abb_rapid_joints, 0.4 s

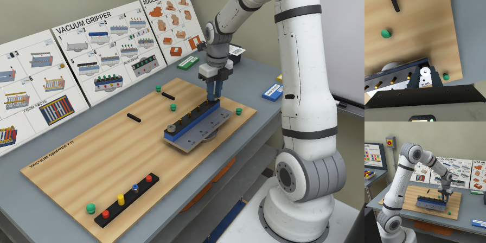R joints 31 22 112 0 46 162, 469 -250 88, 0 0 -100, -24 -97 0, 25. Torso joints 435. Base. Camera -35 549 680, 50 -62 -60, -78 -63 1
MoveAbsJ [31.4,22.3,111.7,0.1,45.9,162.2], vmax, fine, tool0;
g_MoveTo 24.7;
Set_torso [435.3];
Set_base [0.0,0.0,0.0];

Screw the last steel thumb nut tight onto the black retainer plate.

MoveAbsJ [31.4,22.4,111.7,0.1,45.8,162.7], vmax, fine, tool0;
g_MoveTo 39.7;
Set_base [0.1,0.0,0.0];
